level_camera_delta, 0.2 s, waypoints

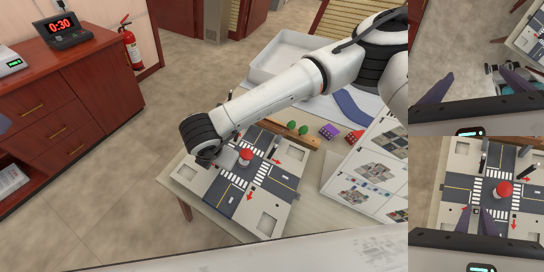R 46 474 262, 21 93 31, 83 0 -56, 26. L -366 182 152, 0 100 0, 99 0 13, 128. Base. Camera 1345, 0 80 60, 100 0 0

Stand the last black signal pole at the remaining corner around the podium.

R500484500500500500500 B499500500
